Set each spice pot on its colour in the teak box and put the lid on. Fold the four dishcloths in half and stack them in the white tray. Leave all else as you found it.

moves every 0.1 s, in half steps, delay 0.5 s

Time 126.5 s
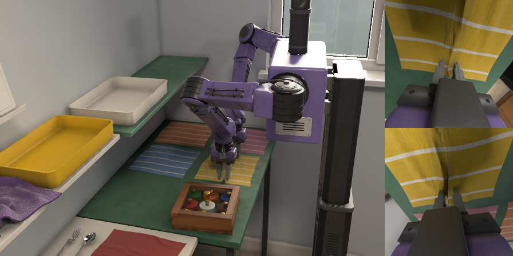C525 R537734684500600500404500530018e559612729 L523734638500600500595500470018e499622582

L497506499
L497506499500500500495
L497504499
hold
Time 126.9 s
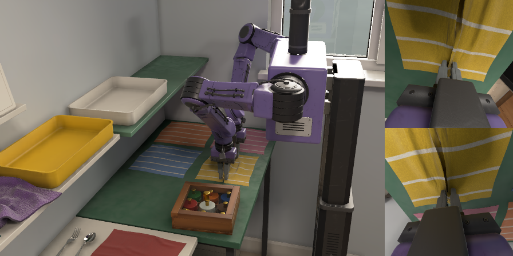C525 R537734684501600500404501529012e558612728 L523734638500600500595500470012e500622582

hold
L497506499
hold
hold
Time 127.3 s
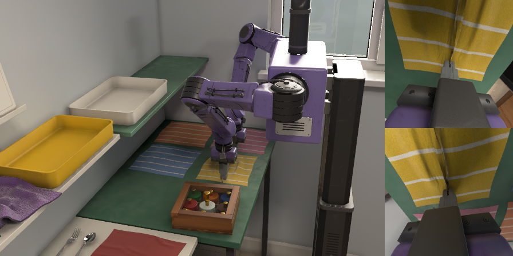C525 R537734684500600500404500529002e559612729 L523734638500600500595500470002e500622582

R501496502 L497496499
R501488502 L497486499
R498472501 L496472500
R498456501 L498456501
R496442500500500500500 L497442499
R497432499 L496430497e491454482
R492418497 L491418496e489444474
R487408496e541440501 L487408493500500500500e490438467
R479400490e538436496 L478400489e489432461
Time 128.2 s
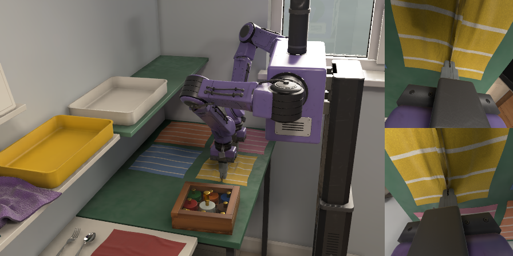C525 R537733684500600500404500529002e560610729 L523733638500600500595500470002e499620582

R473396487e533434490 L474396484e489432454
R466396482e522436482 L467394479498500501500e489432445
R458398477e513438477 L459396474e491436439
R451402471e500442475 L452402469e494444433
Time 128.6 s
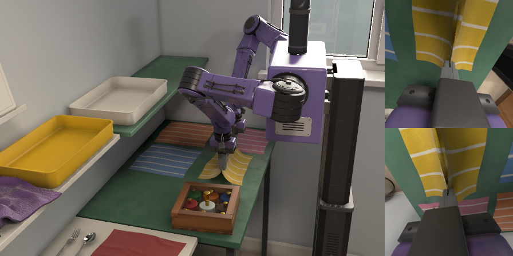C525 R536722684500600500404500530002e565602730 L522722638500600500596500470002e498612579

R445406468e490448472 L446406465e494450429
R438410463e478452466 L439412460e497456425
R434414460e470454464 L435416457e499462424
R430418457e464458460 L431420455e502468422
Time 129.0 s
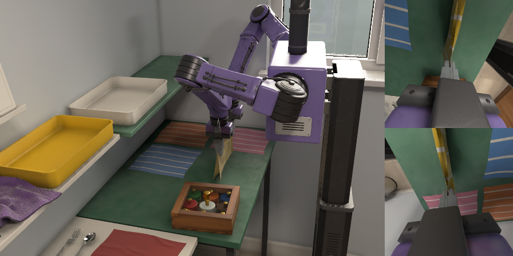C525 R532704682500600499404500530002e571592729 L518704636500600501596500470002e496600571

R428420456e463462459 L430422453e504470426
R430420455e464466458 L430420453498500501500e509472430
R432418456e469466458 L431418455e513472434
R435416457501500502500e473468457 L437414456499500503500e515472438
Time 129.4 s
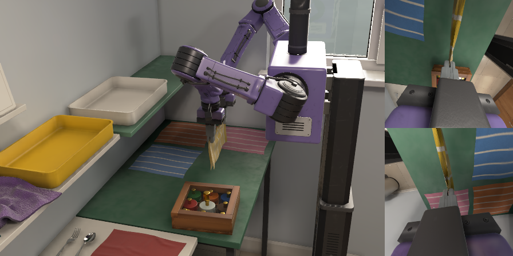C525 R523688677500600500404500530002e570582724 L510688631500600500595500470002e495591559

R439412460e479468459 L439412457500498504500e518472443
R443408460502500504500e484468461 L445408459e520472447
R447404462503500505500 L447404460499498507500e523470452
R452400464504500507500 L453402461499500507500e525470458
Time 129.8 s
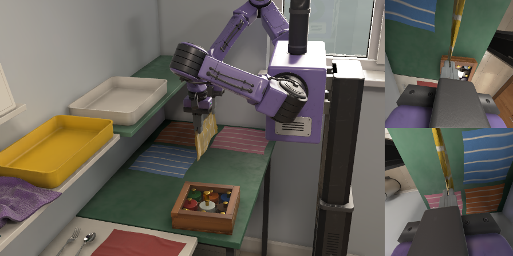C525 R512674669500600500404500530002e565576718 L498674624500600501595500470002e495586546

R457398466504500507500 L458398463500500509500e529468460
R464396469503500510500 L465396467500500509500e531468464
R469392471503500510500 L470392468501500511500e533468467
R472392472503500510500 L473392469501500511500e533468472
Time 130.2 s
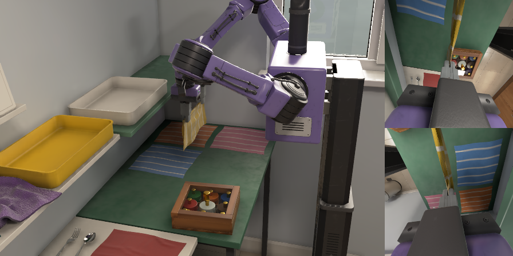C525 R501660662499600500405499530002e561570711 L488659617498600502596502471002e498581536

R475390473505500509500 L475390470501500511500e534468475
R473390474506500511500 L474390471501498511500e532470479
R471392475506500512500 L469390471502498512500
R458396477505500513500 L459394474503500514500
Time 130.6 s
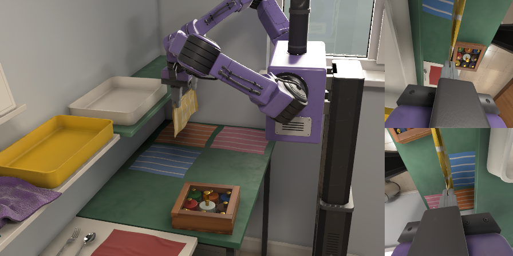C525 R494643656495600501405495530002e561564705 L480642611494600502595506471002e503576528

R444402479506500515500 L447402476504500516500
R425414485507500517500 L427416481503500519500
R408432492507500519500 L408430487504498521500e494500514
R394454499507502519500 L392452495504498521500
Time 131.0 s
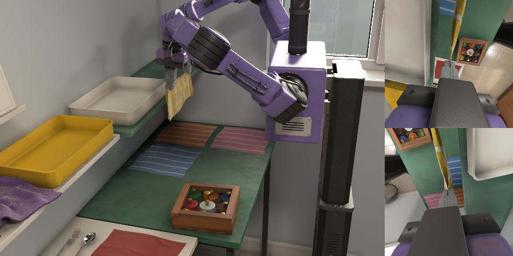C525 R489624652489599503405489529002e563559699 L476624606488599504595512471002e508571524

R383474505507502521500 L381472501504498521500
R379492511507500521500e434528464 L378490507504498521500
R379502514507500521500e431536466 L377500510504500521500
R379506515506500520500e430542464 L378506512504500521500
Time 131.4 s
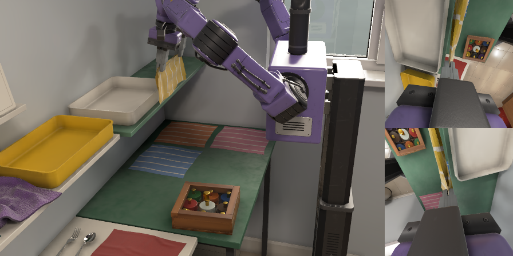C525 R483609648482598505406482529002e562556691 L470609602482598507594519471002e512568522

R379508515507500519500e431544459 L379508511506500520500
R384512515507500519500e433546458 L383512509506498520500
R390518514507502519500e438550458 L389516508506498520500
R403526512507502517500 L401524509505498518500
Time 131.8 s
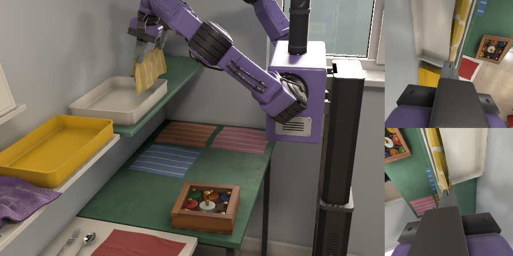C525 R463601647471595509409469528002e553557683 L450601602470595510591531472002e508570527

R416532512505502513500 L414530509503498514500
R434540512504500512500 L434538507502498512500
R452544511 L451542505
R469546509 L468544503
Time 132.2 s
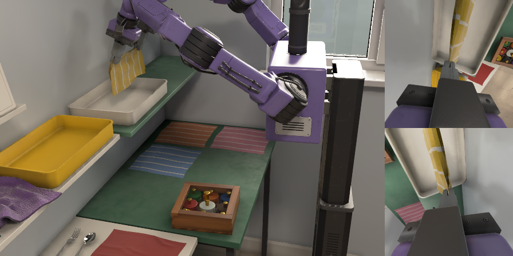C525 R444602650461592511412460527002e541565676 L431602604461591513587541473002e503575534

R481542507 L479542502
R489536506 L488536502499500503500e490518498
R494530505503502501500 L493526499e491516496
R497520504 L496516500
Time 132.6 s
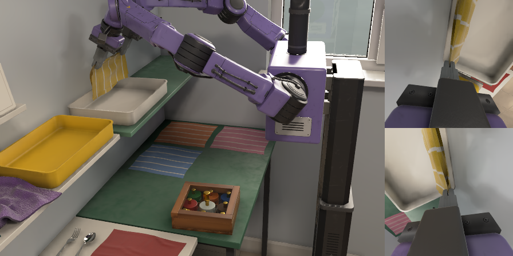C525 R429607651454588513416453526002e532573670 L416606605454588515584548474002e499580540

L497508499
hold
hold
hold
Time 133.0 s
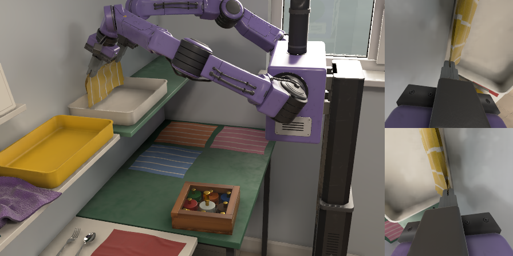C525 R425613652453587513417451526002e530576670 L412613606452587515583550475002e497583541

R497508504 L496508500
R496514502 L494516501
R498524501 L494528501
R504530498 L498534501498498501500
R516530496 L510534497
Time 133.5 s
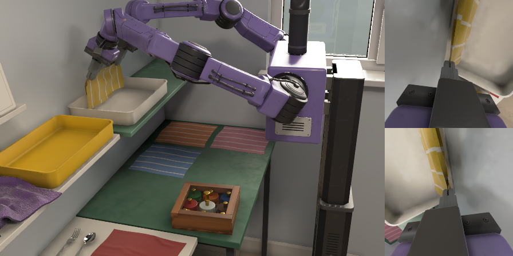C525 R424616652452587514417450526002e530577670 L411615606452586515582550474002e496584540

R526526493 L523528492
R534524491 L534524491
R537522490 L537522490
R537524490 L535524489
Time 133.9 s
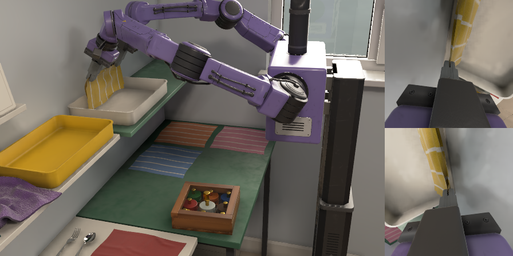C525 R424617652452587514417450526002e530577670 L411616606452586515582550474002e496585540

R534526491 L533526490
R532530492e515484517 L531530491
R532532492e513488516 L529530491e503506471
R531532491 L529530491
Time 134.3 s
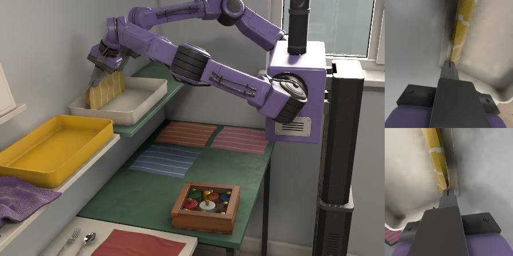C525 R426621651452587515417450526002e532574673 L413621606452586515582550475002e496585536

R531530491 L529530491
R526526493 L528526492
R520520494 L521520493
R512514498 L512512498
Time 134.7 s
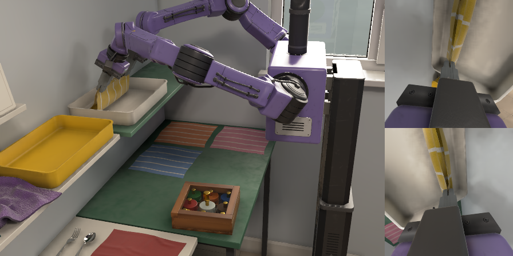C525 R433626649452587515417450526002e536570675 L419626604452586514582550475002e498584530

R506508499
L501504502
hold
hold
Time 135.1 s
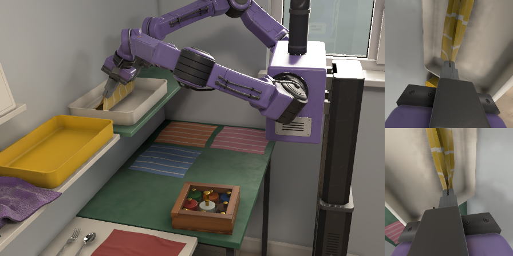C525 R438630647452587515417450526002e538568677 L424630602452586514583550475002e499585525

hold
R505508497 L504506498
R512514496 L510512497
R519520493 L518520495
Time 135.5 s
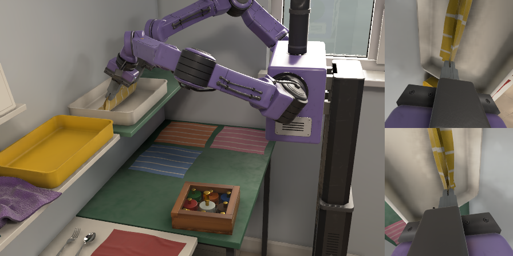C525 R440632647452587515417450526002e539567677 L426632602452586514583550475002e499584524

R525524492 L526526493500500500500
R528528490 L529528491
R530530489 L530528493
R530530489 L529528491
R528528490 L528528492
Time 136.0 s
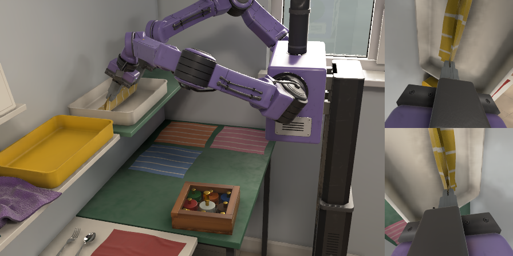C525 R440632647452587515417450526002e539567677 L426632601452586514583550475002e499584524

R525524492 L526524493
R520520492 L522520495e502510486
R517516493 L519516497
R513512495 L512512498
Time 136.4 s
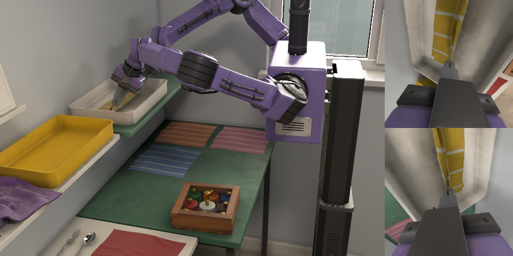C525 R445637645452587515417450526002e541565677 L431637600452586514583550475002e500585520

L506506499
R504504498
hold
hold
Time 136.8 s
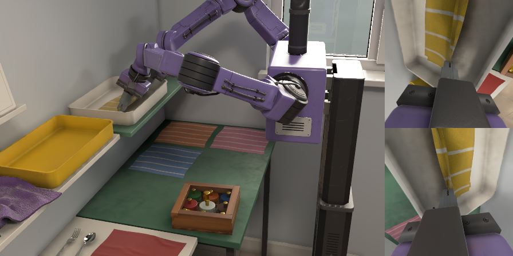C525 R449641644452587515417450526002e542564676 L436641599452586514583550475002e501585517

hold
R500498500501500502520 L502500499500500500520
hold
hold
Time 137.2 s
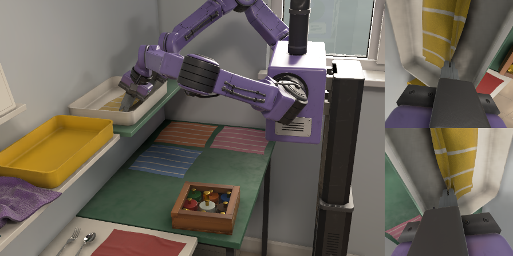C525 R451643643452587515417450526002e543563676 L437642599452586514583550475002e501586516

hold
hold
R504496500 L503494501
R506490499 L506488499
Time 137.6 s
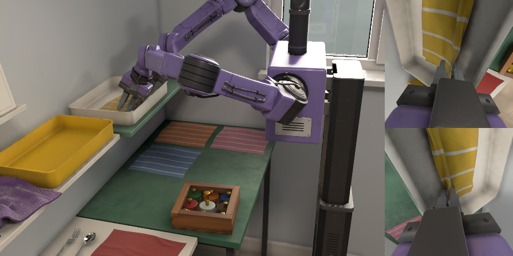C525 R451643643452587515417450526010e543563676 L437643599452587514583550475019e501586516

R512480496 L510480497
R515472494e512490510 L515474494
R520464494 L520466494
R523460492 L523458492
R528454492 L528452492
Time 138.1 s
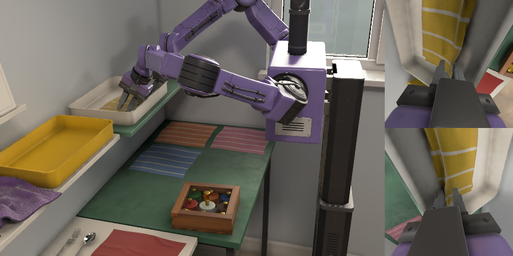C525 R451642643452586515418450526022e543563676 L437642598452587514583550475022e501586516

R529448491 L529448491
R529446491 L529448491e517486485
R528450492 L527450491
R523460492 L521460493
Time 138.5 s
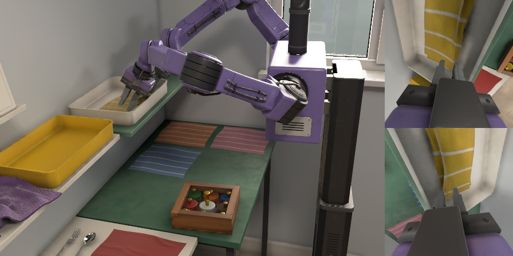C525 R453638642452586515418449526022e545561677 L440638598452586514583550475022e503584515

R515472494 L515470494
R510484497 L510484497
hold
hold
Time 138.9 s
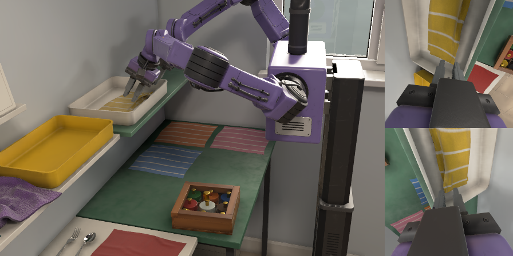C525 R458629641452586515418449526022e550558678 L444629596452586514583550475022e506581513

hold
R511500499500500496500 L511500499500500496500
R522500500499500494505 L524500499499500494505
R542500498497500490500 L541502497497500490500
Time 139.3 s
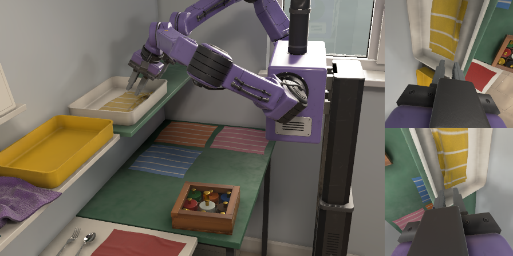C525 R461624640452586515418449526022e554555678 L447624595452586514583550475022e508579511

R558502499495500487504 L557502497495500487505
R576504499493500481500e527494531 L575504497495500482500
R589508501492500477505e531496538 L589508499493502479505
R601516508491500473500e535498545 L600516506493500474500
R609526518491500471503e537502550 L607528514491500469500
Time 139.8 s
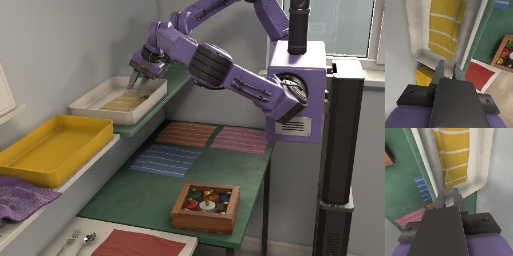C525 R462624640453587515417450526023e554555678 L448624595453587514583549475024e508579511

R606538531490500467500 L605540529490500467500
R599550543490500467500 L598552541490502467503
R582560554491500469500 L583562551491502469500e474492559
R567566560491500471500 L568566557491500471500e468500564
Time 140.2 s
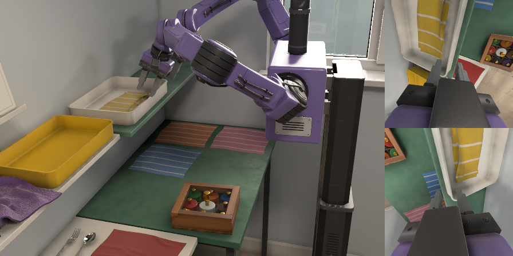C525 R473625639461591512413460527036e559554683 L460625595461591512587541473037e511576510

R552564556493500474500 L552564556492500475500e465506568
R541560553495500478500 L541558553494500480500
R532550544495500482500 L532550544496500484500
R527540538497500486500 L527540538497500486500
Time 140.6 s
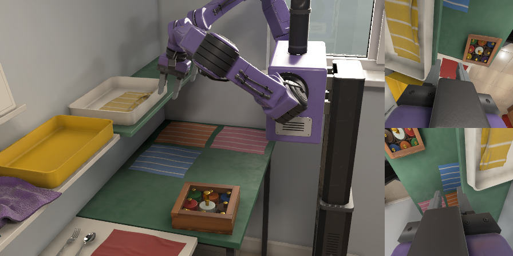C525 R491630643477597507407477529039e565555692 L477631598478597507593523471040e511573514

R521530527497500490500 L521532527499500489500
R516522521498500492500 L516522521498500492500
R510514511 L508514511
hold
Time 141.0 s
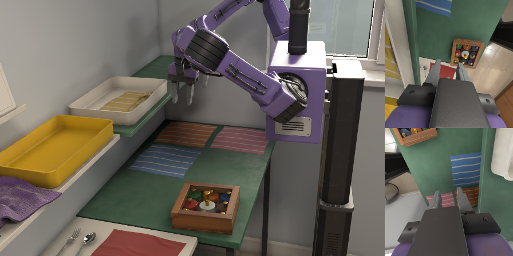C525 R500640652491600502405491530039e567559701 L486640607491600502595509471040e506573525

hold
R500500500
hold
hold
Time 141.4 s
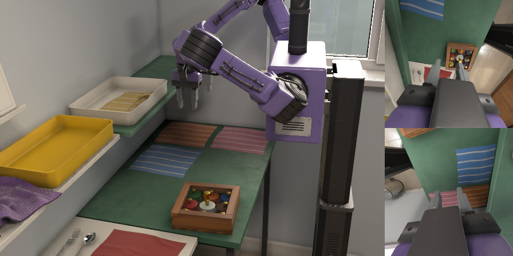C525 R505647659499600500404499530039e568562706 L491647613500600500596500470040e503574532

B500500495
B500500481
B500500462
R504500503 L502500504 B500500447
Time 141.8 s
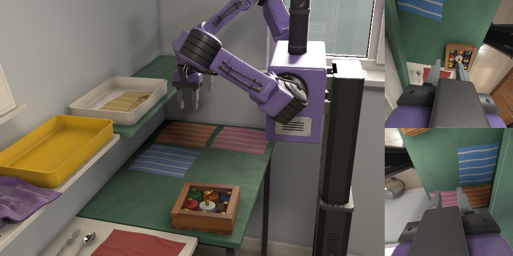C525 R505648659500600500404500530039e568563707 L491648614500600500596500470040e503575533

B500500442
R503500505 B500500446
B500500459
B500500478
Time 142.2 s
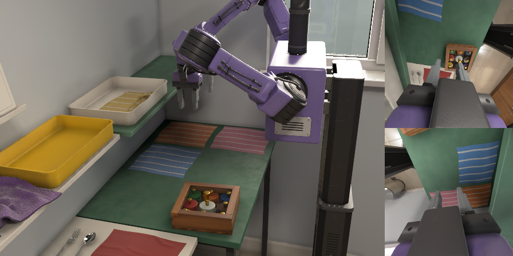C525 R506648661501600500405501531039e570563707 L492648615500600500595500469040e502575535

hold
R495498494
L497500497
R500500500
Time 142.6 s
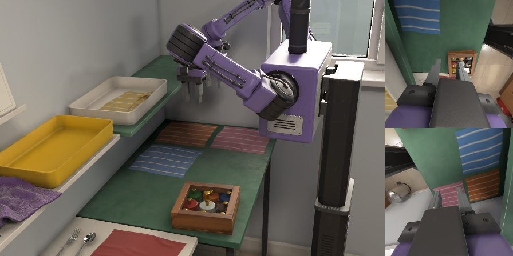C525 R518648674500600500411500546039e587563709 L496648632500600500589500454040e493575550

hold
hold
hold
hold
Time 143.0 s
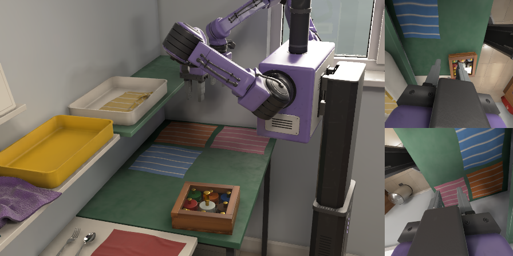C525 R521648677500600500413500549039e591563709 L497648635500600500587500451040e491575554

hold
R500506500 L500506500
R500514500e500514500 L501514502e500514500
R500526500e500526500 L500526500e500526500
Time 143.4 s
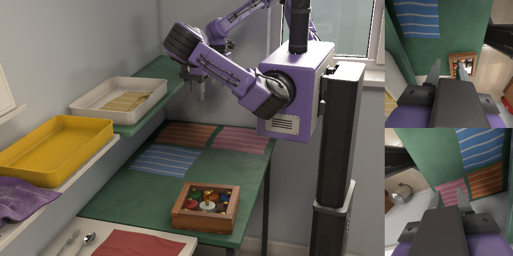C525 R520648677500600500413500549039e591563709 L497648635500600500587500451040e491575553

R500536500e503540500 L500536500e502540499
R500546500e502548499 L499546498e500548500
R500556500e500554500 L500556500e500554500
R500564500e496556501 L500566500e498558501
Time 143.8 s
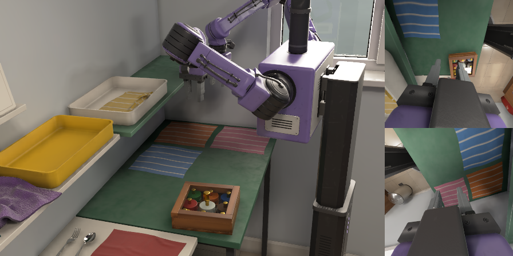C525 R520648676500600500413500549039e591563709 L497648635500600500587500451040e491575553

R500564500e496556501 L500564500e497558503
R500560500e498554501 L500560500e498556501
R500554500e500554500 L500554500e500554500
R500552500e500554500 L502552499e500554500
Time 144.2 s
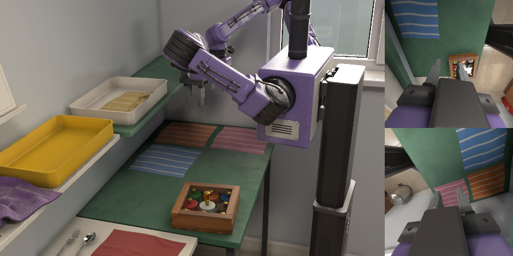C525 R520653676500600500413500549039e591568709 L497653635500600500587500451040e491580553

R500552500e500554500 L502552499e500552500
R500552500e500552500 L500552500e500552500
R500554500e500552500 L500554500e500552500
R500552500e500552500 L500552500e500552500
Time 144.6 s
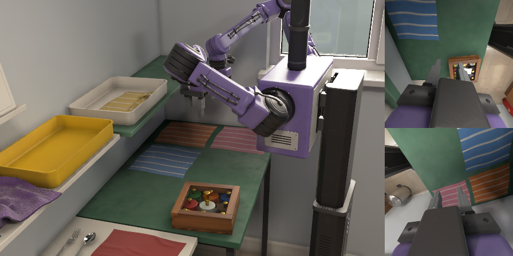C525 R520664676500600500413501549039e590578710 L497665635500600500587500451040e491590554

R500550500e500552500 L500550500e500552500
R500548500e502552499 L500548500e500552500
R500552500e500552500 L500552500e500552500
R500552500e500552500 L500552500e500552500
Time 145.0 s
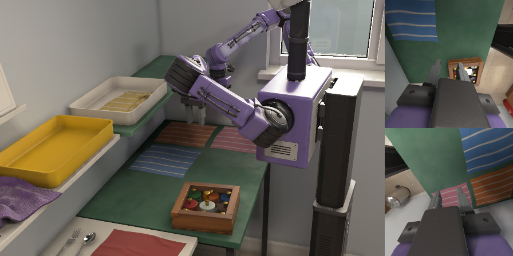C525 R520673676500600500413500549039e590587710 L497674635500600500587500451040e491599554

R502550499e500552500 L500550500e500550500
R502552499e500552500 L500552500e500552500
R500552500e500552500 L500552500e500552500
R500552500e500552500 L502552499e500552500
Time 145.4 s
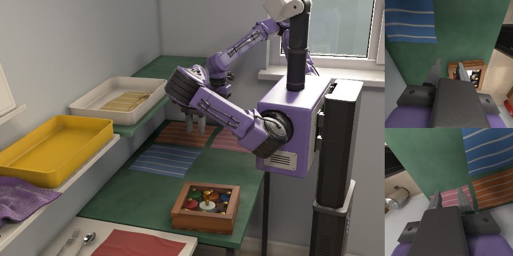C525 R520682676500600500413500549039e590596710 L497682635500600500587500451040e491608554

R500550500e500552500 L500550500e500552500
R500550500e500552500 L500550500e502552499
R500552500e500552500 L500552500e500552500
R500552500e500552500 L500552500e500552500
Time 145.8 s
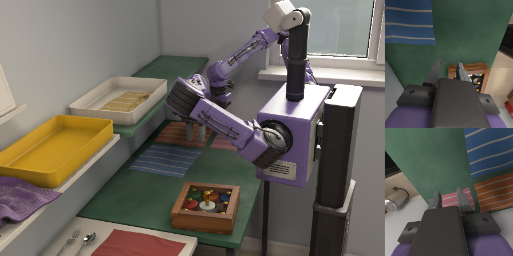C525 R520691676500600500413500549039e590604710 L497691635500600500587500451040e491616554

R500550500e500552500 L500550500e500552500
R500552500e500552500 L500552500e500552500
R500552500e500552500 L500552500e500552500
R500548500e502552499 L500548500e502550499
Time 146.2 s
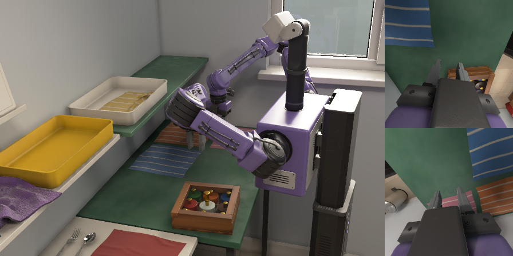C525 R520700676500600500413500549039e590613710 L497700635500600500587500451040e491625554

R500540500e504550499 L500540500e503550497
R500530500e506540498 L500530500e503540497
R502518499e504526499 L502518499
hold
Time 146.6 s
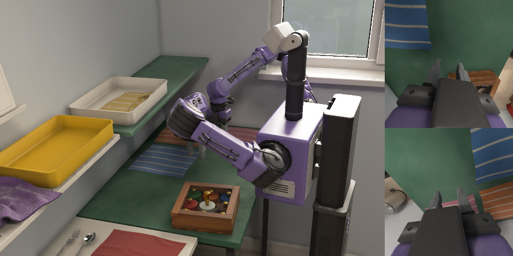C525 R520709676500600500413500549039e590622710 L497709635500600500587500451040e491634554

hold
R500502500 L500502500
hold
hold
